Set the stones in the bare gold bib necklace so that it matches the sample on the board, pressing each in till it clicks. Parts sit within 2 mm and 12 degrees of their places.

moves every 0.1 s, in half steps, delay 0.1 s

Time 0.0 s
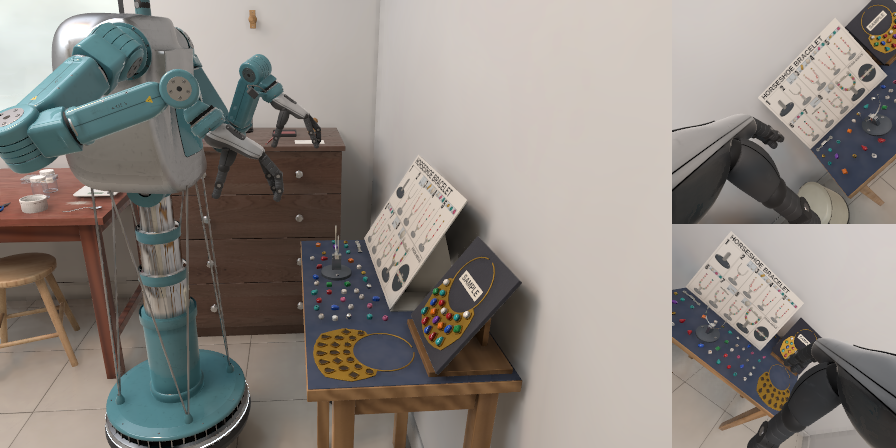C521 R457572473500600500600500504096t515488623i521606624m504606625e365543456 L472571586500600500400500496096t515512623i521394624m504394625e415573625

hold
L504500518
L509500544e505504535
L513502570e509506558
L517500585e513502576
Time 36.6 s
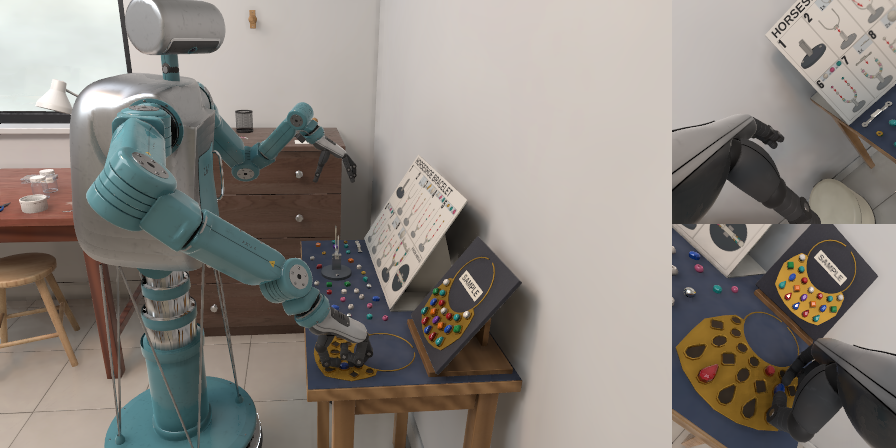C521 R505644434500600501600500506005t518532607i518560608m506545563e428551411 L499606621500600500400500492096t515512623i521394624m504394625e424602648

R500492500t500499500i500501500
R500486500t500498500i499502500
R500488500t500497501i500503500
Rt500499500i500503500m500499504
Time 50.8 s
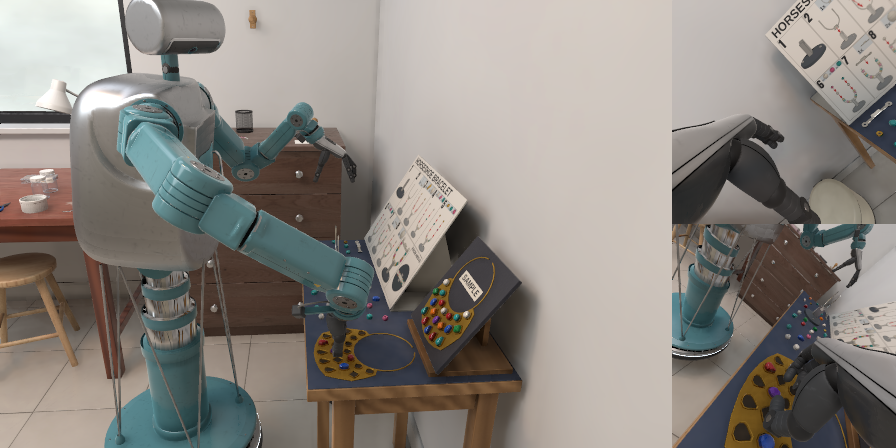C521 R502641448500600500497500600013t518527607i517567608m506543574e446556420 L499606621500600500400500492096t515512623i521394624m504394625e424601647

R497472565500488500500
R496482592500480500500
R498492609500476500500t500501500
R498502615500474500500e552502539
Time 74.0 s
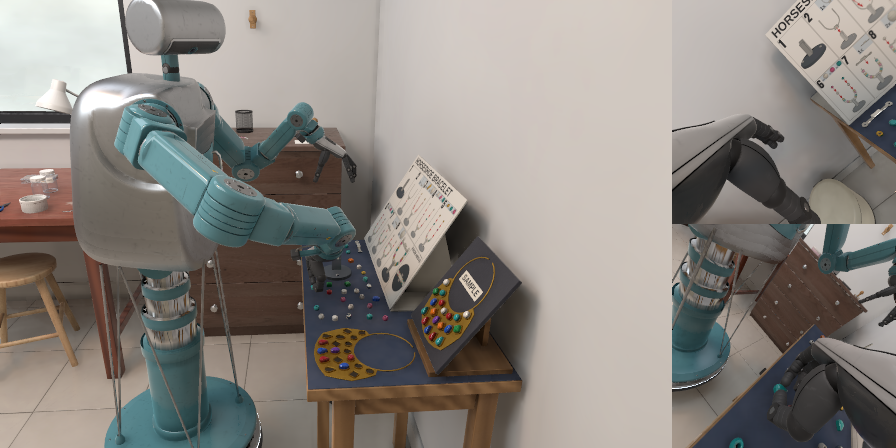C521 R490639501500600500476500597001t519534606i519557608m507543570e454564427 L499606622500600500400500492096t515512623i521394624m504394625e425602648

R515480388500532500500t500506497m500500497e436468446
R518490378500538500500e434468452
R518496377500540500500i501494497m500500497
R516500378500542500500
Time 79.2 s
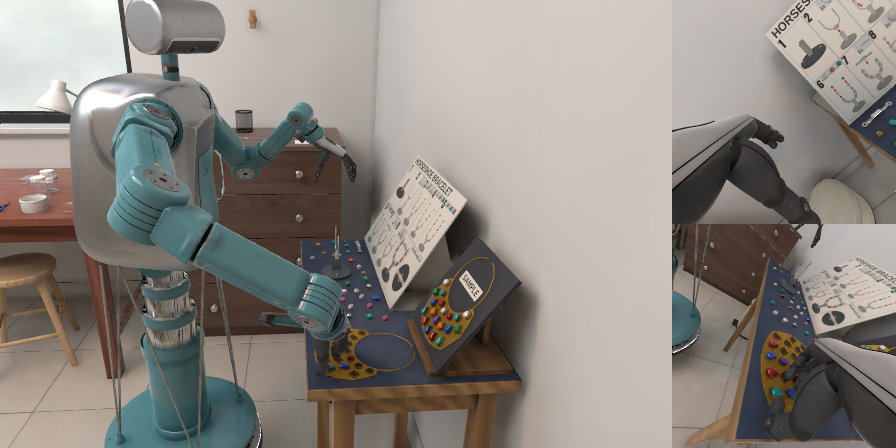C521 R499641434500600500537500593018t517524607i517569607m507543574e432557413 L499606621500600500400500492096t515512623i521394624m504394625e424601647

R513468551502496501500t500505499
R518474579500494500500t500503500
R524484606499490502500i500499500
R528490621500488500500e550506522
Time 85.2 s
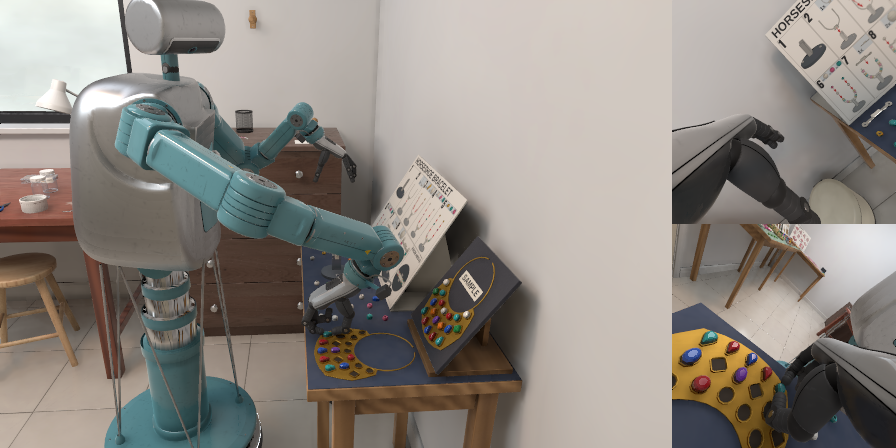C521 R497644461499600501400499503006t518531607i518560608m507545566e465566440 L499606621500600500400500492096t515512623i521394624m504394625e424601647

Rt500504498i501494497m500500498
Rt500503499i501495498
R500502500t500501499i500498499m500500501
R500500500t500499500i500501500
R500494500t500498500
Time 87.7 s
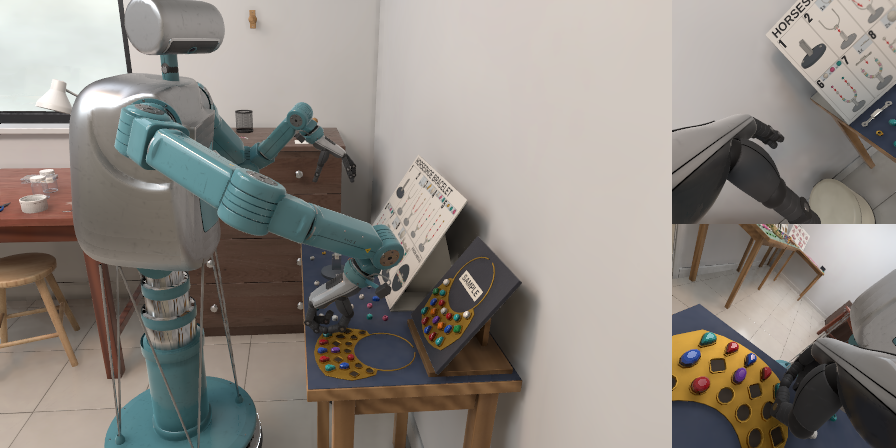C521 R497644461500600500400500504000t517539605i519552606m506543574e465565440 L499606622500600500400500492096t515512623i521394624m504394625e424602647

R499526498500500500500
hold
R499524498t500495501i499507502
R499510498t500489503i498513502
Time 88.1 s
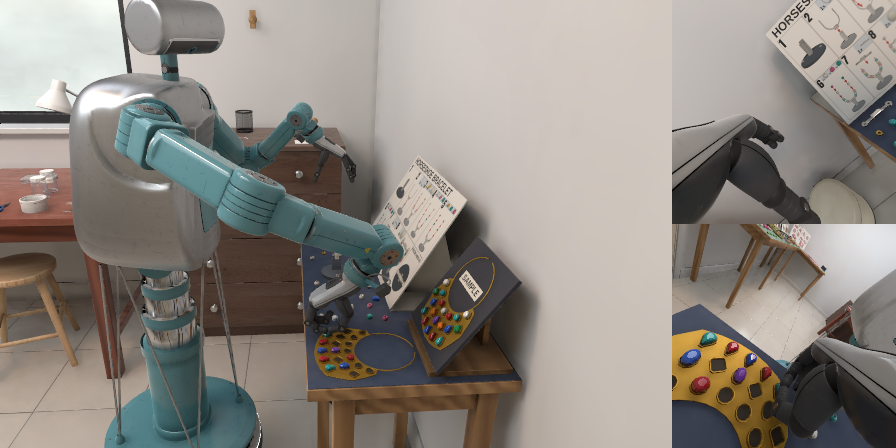C521 R497644461500600500400500504000t517540605i519552606m506543574e465565440 L499606622500600500400500492096t515512623i521394624m504394625e424602647

R500496500t501487504i498515503
R500488500t500486504i497515504
R499484502t500493501i499505501
R498474508t500501499i500498500
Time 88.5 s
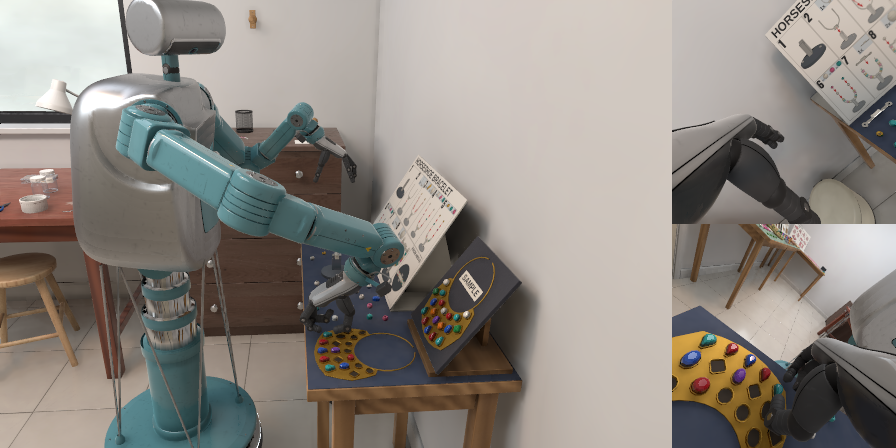C521 R497643461500600500400500504014t518527608i517568609m506544574e465565439 L499606621500600500400500492096t515512623i521394624m504394625e425602648

R495464517t500504498i501495499
R488464544500508500500t500504499
R480472575500520500500e503490503
R477484604500534500500e509498513
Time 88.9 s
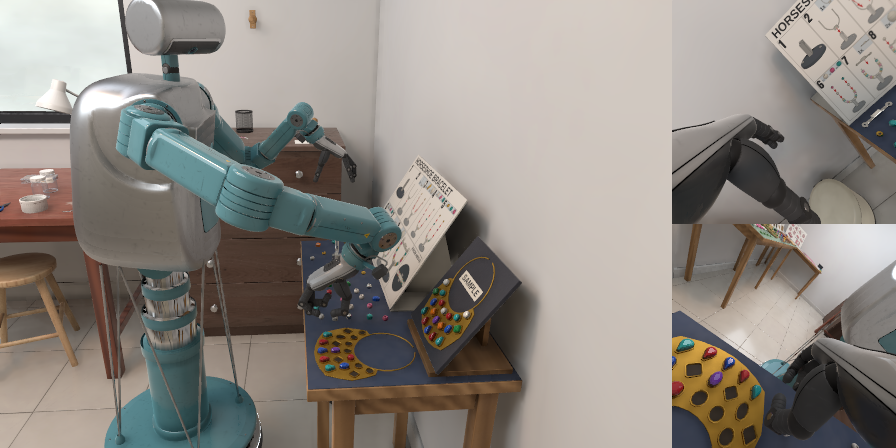C521 R494635471501600499401501511009t518530606i518564608m506543574e465562438 L499606621500600500400500492096t515512623i521394624m504394625e424601648

R475494619500546500500e510508517
R476500628502558501500e511516520
R480502629502564501500e509514519
R482502630502568501500e508516519
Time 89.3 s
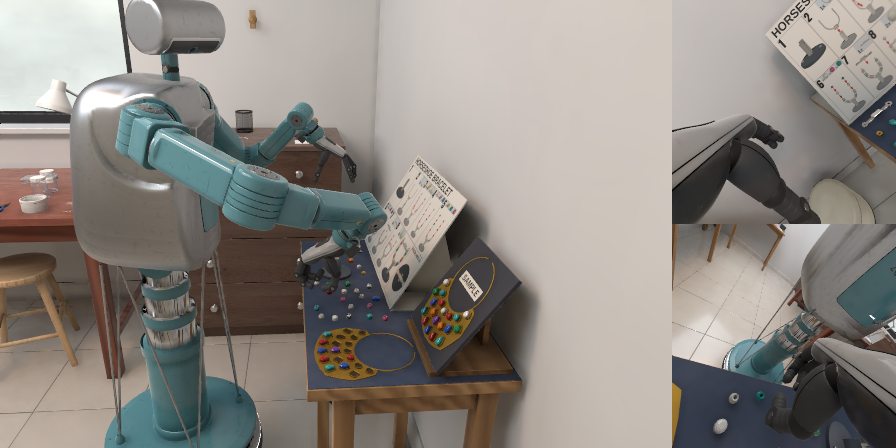C521 R490635497500600499412501548008t518531606i518564608m506543574e467564442 L499606621500600500400500492096t515512623i521394624m504394625e424601647

R486500631502572501500e508514519
R489500629502574501500e511512521
R489502627502574501500e514510526
R493502628502572499500e517506536
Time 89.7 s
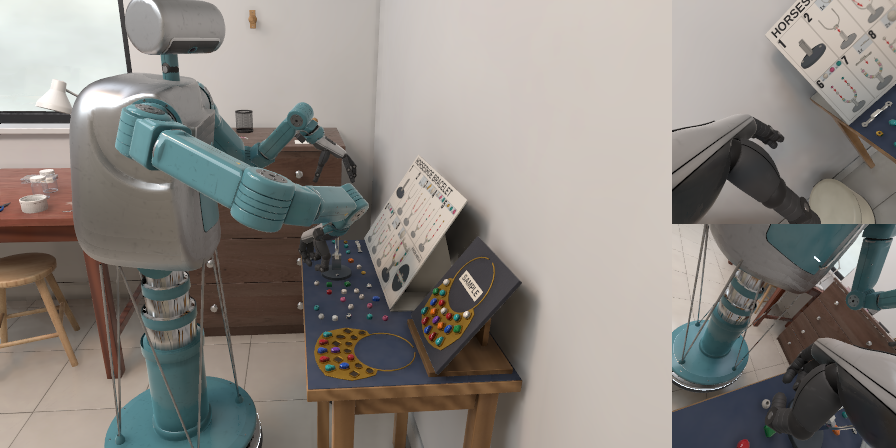C521 R488635521500600498443501582008t518531606i518564608m506543574e469566445 L499606621500600500400500492096t515512623i521394624m504394625e424601647

R494500631502572499500e526500550
R496500631502570499500e530498566
R498500632502566499500e523520576
R502502633502560499500e515538591
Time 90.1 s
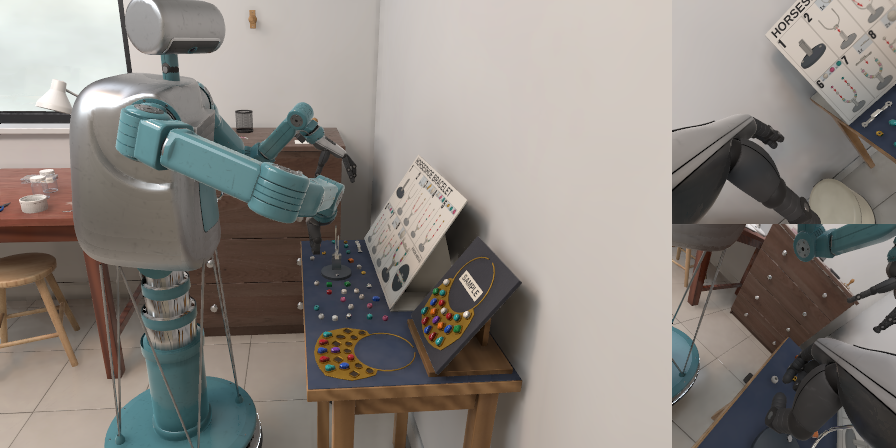C521 R487635548499600498490502599008t518531606i518564608m506543574e474566456 L499606621500600500400500492096t515512623i521394624m504394625e424601647

R507506628502554499500e510542602
R510522612502542499500e501542598
R508540589503530497500e490542584
R507548552501516496500
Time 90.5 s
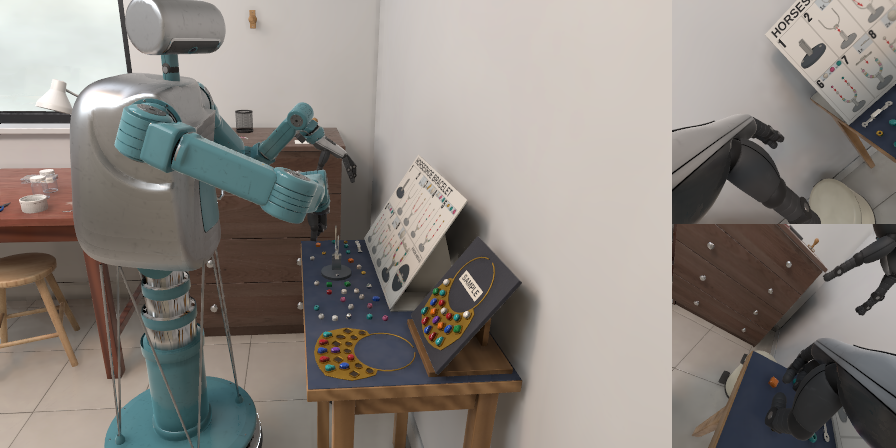C521 R488639575499600500527501596008t518531606i518564608m506543574e476576481 L499606621500600500400500492096t515512623i521394624m504394625e424601647

R505546522
R503530505
hold
R500502500
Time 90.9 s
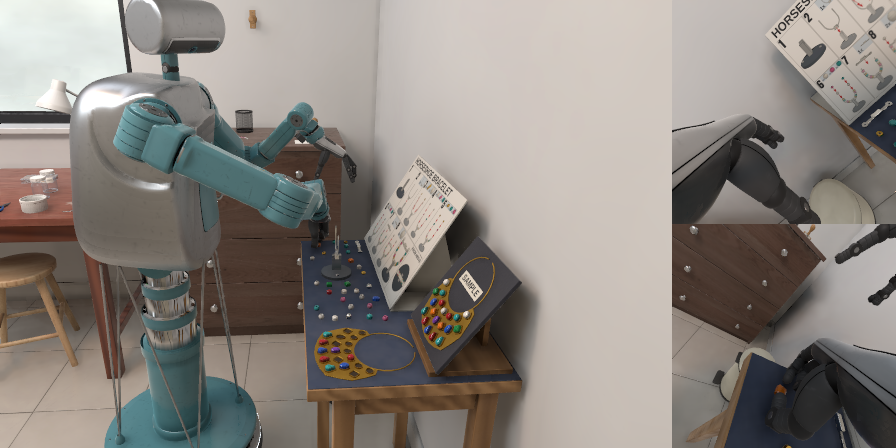C521 R489645578500600500529500596008t518531606i518564608m506543574e474579485 L499606621500600500400500492096t515512623i521394624m504394625e424601647

hold
Rt500501500i500497500
R500502500500498500500t500503500i500495500
R500502500500496500500
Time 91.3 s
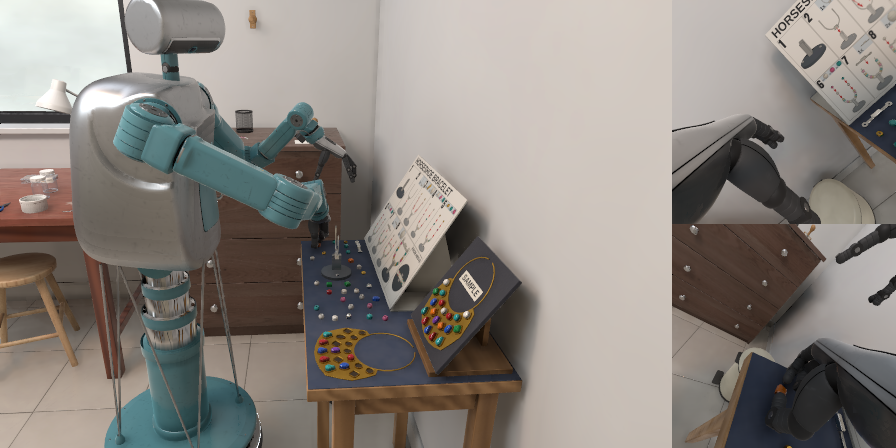C521 R488645578500600500528500596006t518532607i518562608m506543574e474580485 L499606621500600500400500492096t515512623i521394624m504394625e424601647

R502502501t500503500i501495500
Rt500503500i501495500
Ri501495500
Rt500499499i500499499
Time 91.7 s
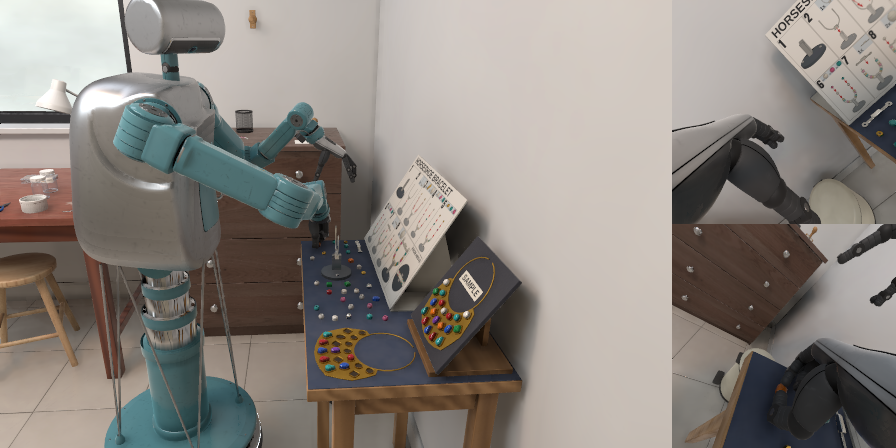C521 R489646578500600500527500596002t518534607i519558609m506543574e474579485 L499606621500600500400500492096t515512623i521394624m504394625e424601647

Rt500501498i500497498m500500499
Rt500502498i500497497m501500497
Rt500504498i500496498
R498498499m500500497
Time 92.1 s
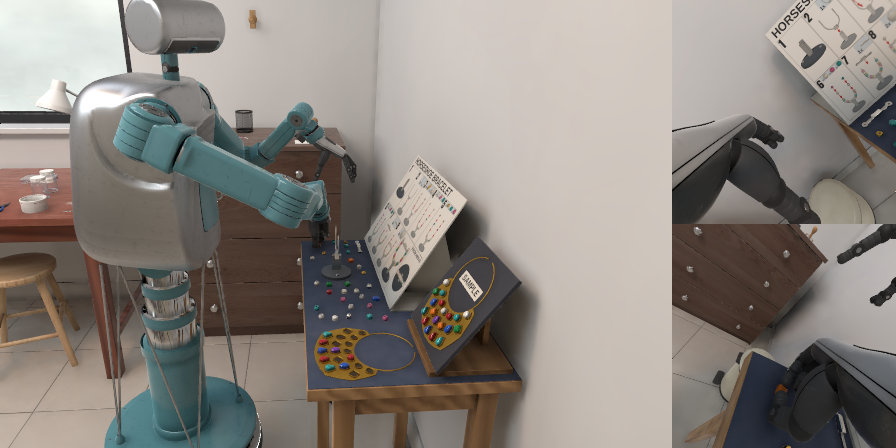C521 R489646578500600500527500596002t518534606i518558608m506543572e474579485 L499606621500600500400500492096t515512623i521394624m504394625e424601647

R499482498t501504498i501495498m500500497
R498464491t501505498i501494497m500500497
R495454465t501506498m500500497
R490454437500502500500
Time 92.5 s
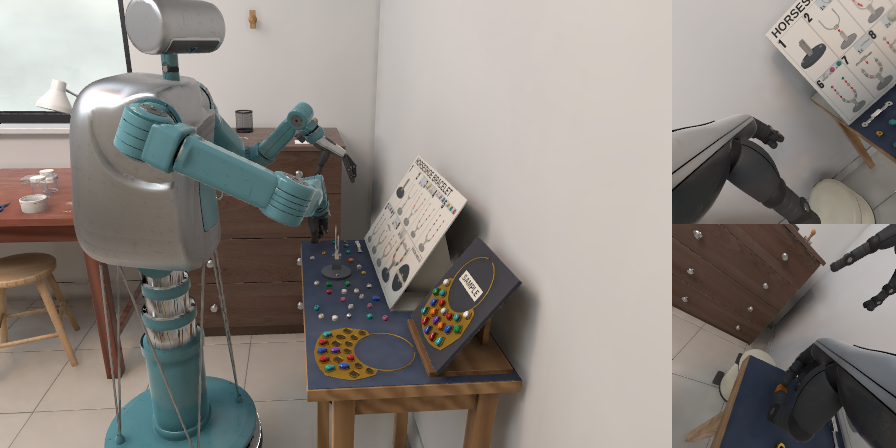C521 R488639575500600500527500596002t518534607i518557608m507544568e476577480 L499606622500600500400500492096t515512623i521394624m504394625e424601647

R485468407500506500500t500506497i501493497m500500497
R482486388500510500500
R485496378499510502500e471486383
R490500375499512502500m500500497e462480385
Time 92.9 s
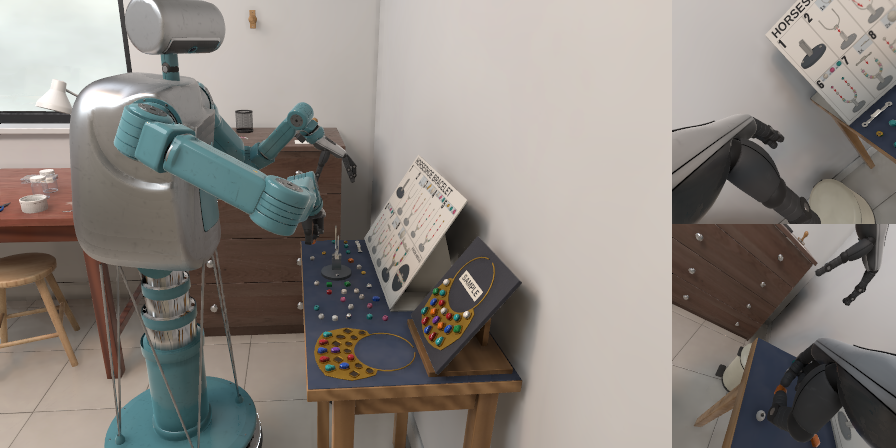C521 R484635552500600500533500594002t518533607i518557609m507544566e472574458 L499606621500600500400500492096t515512623i521394624m504394625e424601647

R496500375499512502500e451478388
R500502376499514502500e441474393
R506502375500514500500m500501499e435468400
R508502376500514500500
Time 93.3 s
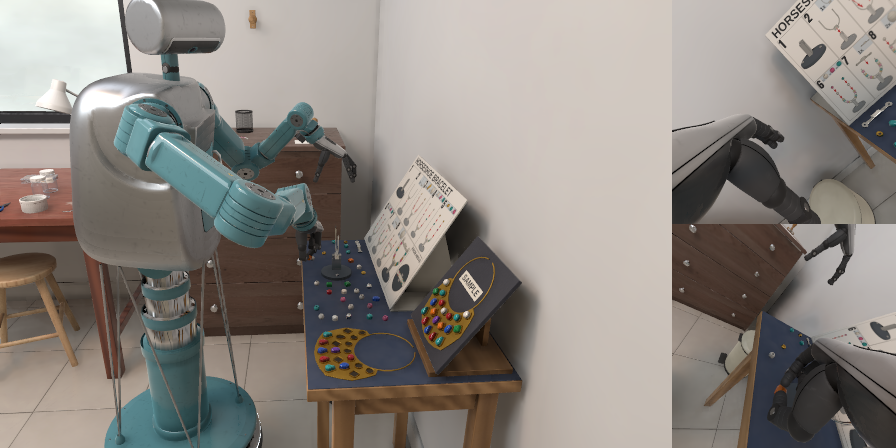C521 R484635529500600501541499591002t518533607i518557609m507544563e463570440 L499606621500600500400500492096t515512623i521394624m504394625e424601647

R512500377498514501500
R514500376498516501500
R514500376499516502500
R516502376500514500500
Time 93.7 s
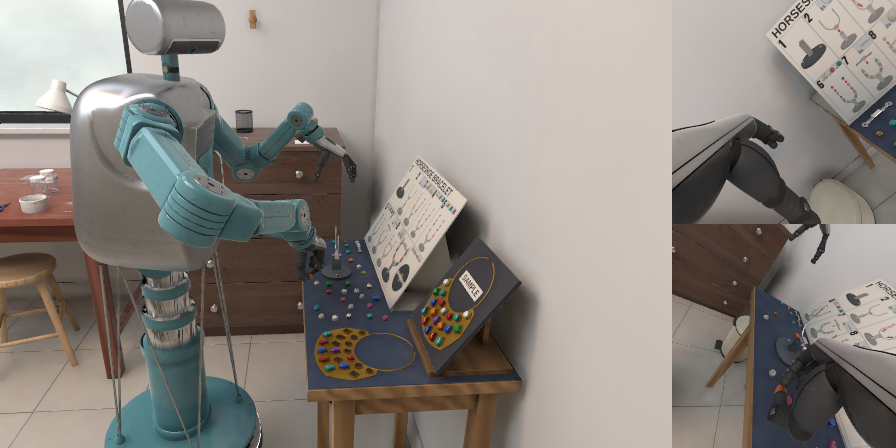C521 R486635502500600500551500586002t518533607i518557609m507545563e447562422 L499606621500600500400500492096t515512623i521394624m504394625e424602648

R520502377498514499500
R524500378498514499500
R528500379500512500500
R532500380500512500500
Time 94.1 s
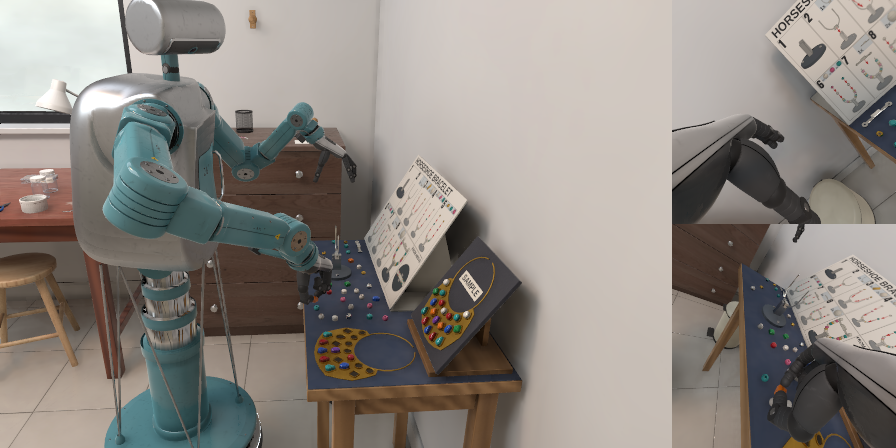C521 R491635476500600500560499580002t518533607i518557609m507545563e432555413 L499606621500600500400500492096t515512623i521394624m504394625e424602648

R537502382499512502500
R542504387499510502500
R541512399498506499500
R535520416
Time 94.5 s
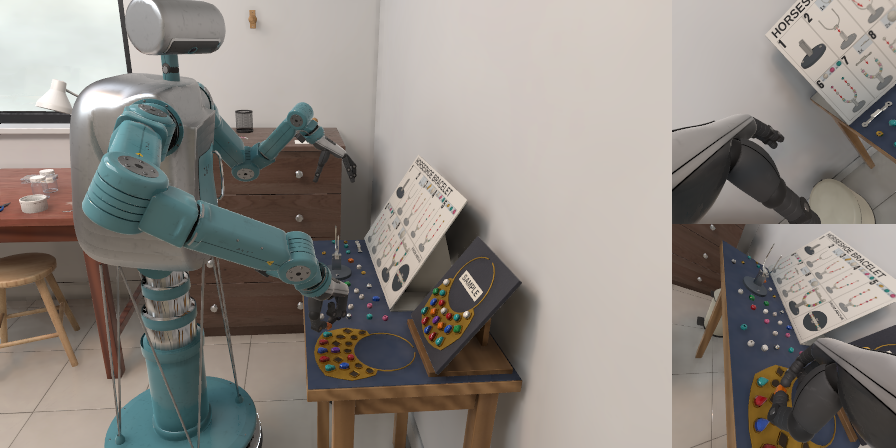C521 R500636449500600501566500575002t518533607i518557609m507545563e426553411 L499606621500600500400500492096t515512623i521394624m504394625e424602648

R523530446
R512534472500502500500
R504522491e511502505
R502508499
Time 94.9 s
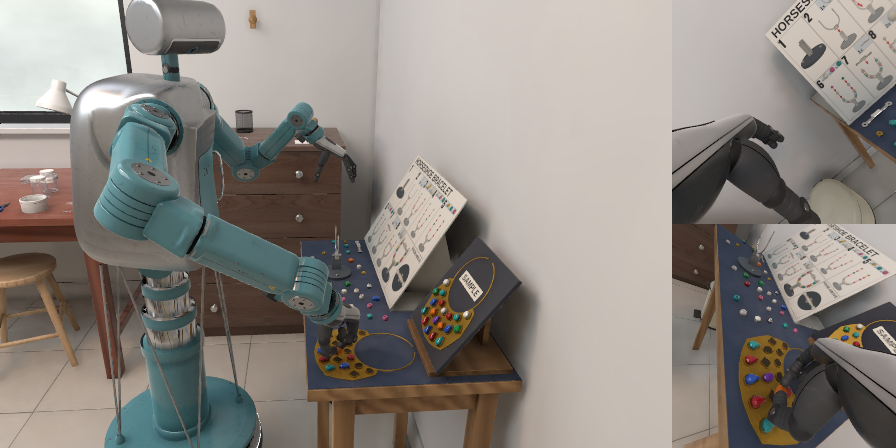C521 R503642441499600501567500574002t518533607i518557609m507545563e429555412 L499606621500600500400500492096t515512623i521394624m504394625e424602647

hold
hold
R498506499
R498512499
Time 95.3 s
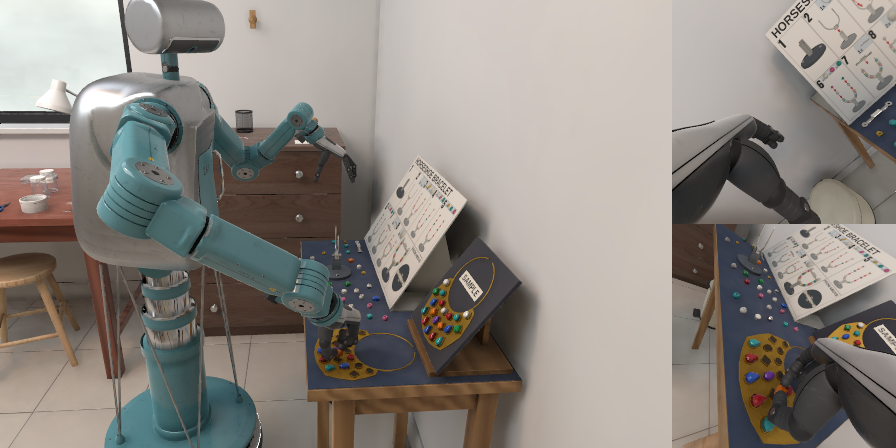C521 R503642441500600500567500574002t518533607i518557609m507545563e430555413 L499606621500600500400500492096t515512623i521394624m504394625e424601647

R498514501
R499510502
R500508500
R500506500
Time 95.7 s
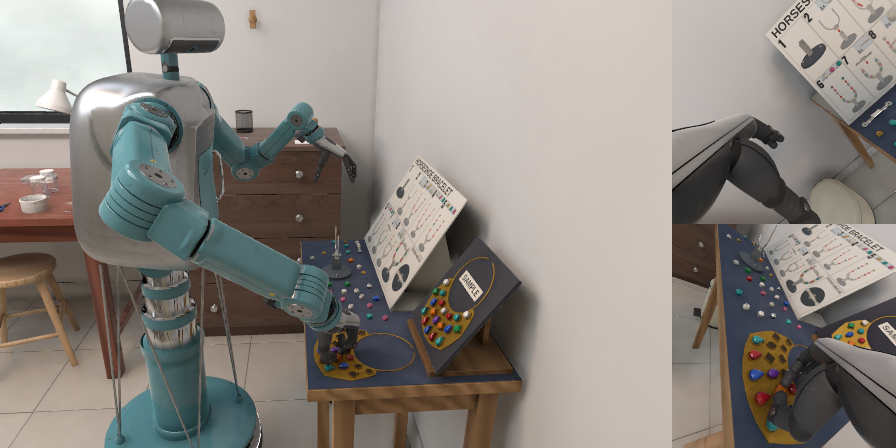C521 R503645441500600500567500574002t518533607i518557609m507545563e431556413 L499606621500600500400500492096t515512623i521394624m504394625e424601647

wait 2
Rt500503498i500497498
R500500500t500500501i500499500
R500494500t500499500i500501500
R500488500t500498500i500502500
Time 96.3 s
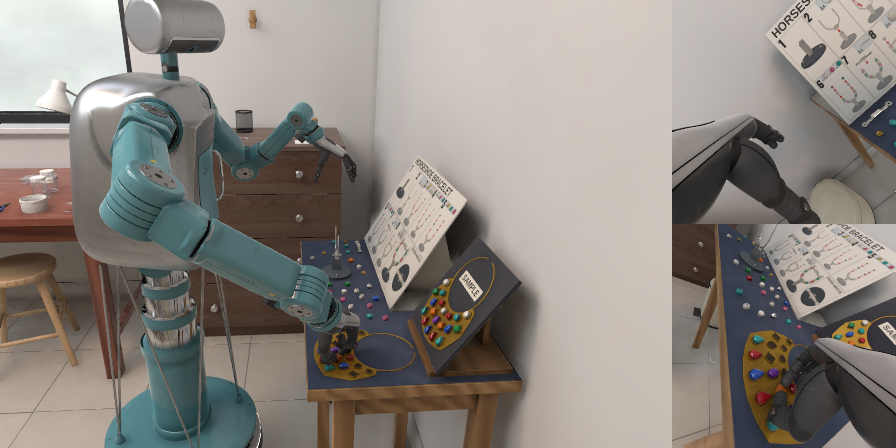C521 R503644441500600500567500574003t518533607i518557609m507545563e431556413 L499606621500600500400500492096t515512623i521394624m504394625e424601647

R500488500t500497500i500503500
Rt500499500i499504500m500499505
Rt500501500m500498507
Ri500501499m500498508
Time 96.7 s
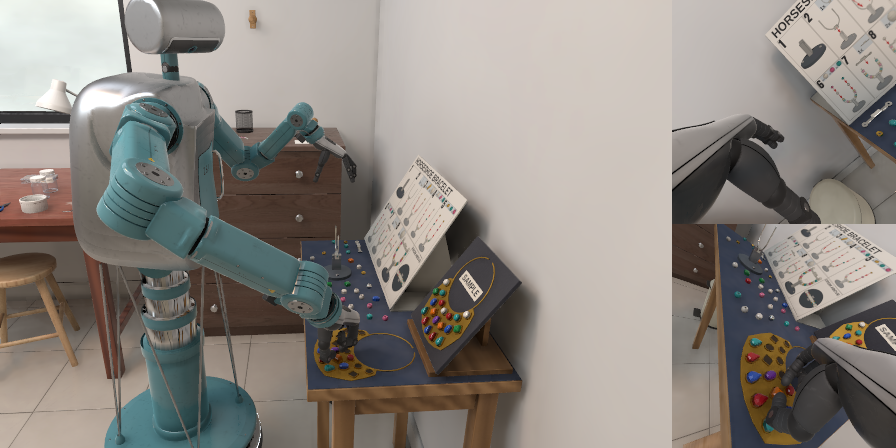C521 R503643441500600500567500574006t518531607i518561609m507544565e430555413 L499606621500600500400500492096t515512623i521394624m504394625e424601647

Rt500503499i501496499m500500508
R501500498t500505500i501494500
R501500496
Rt500503500i500495500
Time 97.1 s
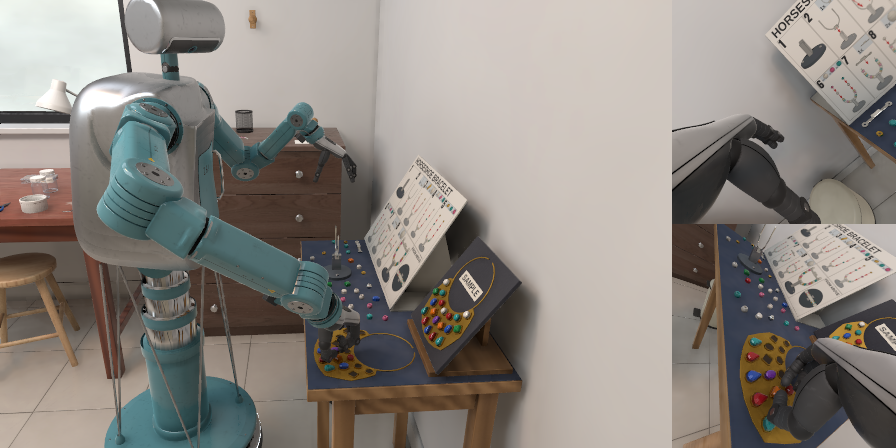C521 R503643441500600500567500574000t518535606i519557608m507543574e430555413 L499606621500600500400500492096t515512623i521394624m504394625e424601647

R500502500i500495500
R500508500t500501500
R498512499t500502500
R498516499498498499500t500503500i500498500
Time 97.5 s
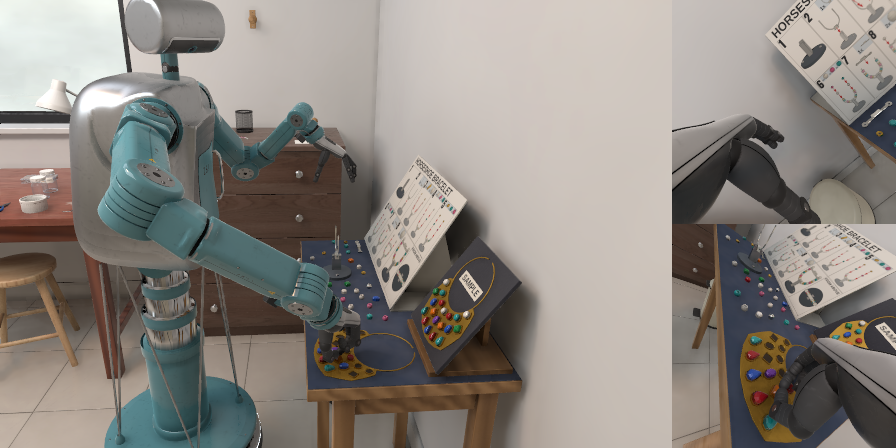C521 R503643441500600501567500574000t518537606i519552608m507543574e430556413 L499606621500600500400500492096t515512623i521394624m504394625e424601647

R497520497t500504500
R495526497
R493528494t500503501
hold
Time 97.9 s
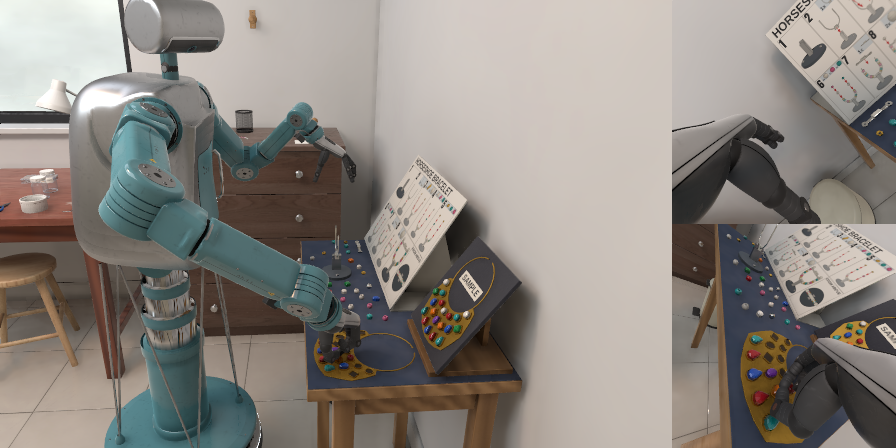C521 R503644441501600500567499575000t518539606i519552607m507543574e431556413 L499606622500600500400500492096t515512623i521394624m504394625e424601647

R493528496499500502500t500503501
hold
hold
R497512497t500496501i499506501
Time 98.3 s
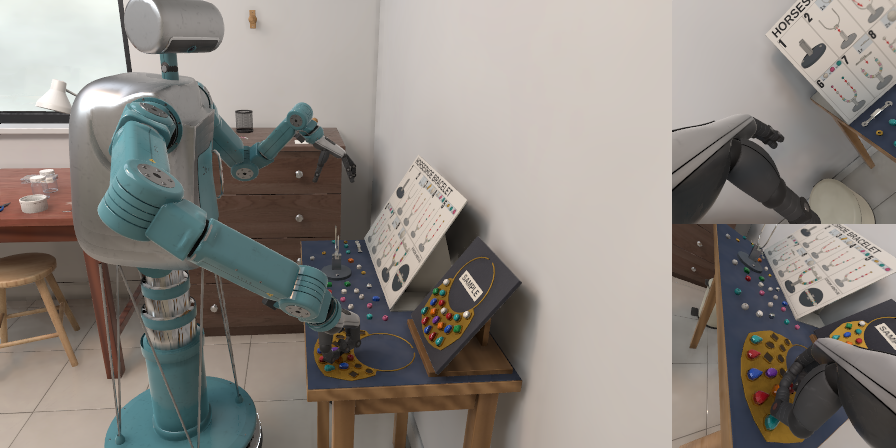C521 R503644441501600501567499574000t517540605i519552607m507543575e430556413 L499606622500600500400500492096t515512623i521394624m504394625e424601647

R499498498t500490501i498513501
R500492500t500488501i498514501
R499484502t500488502
R499474510t500497500i500501500
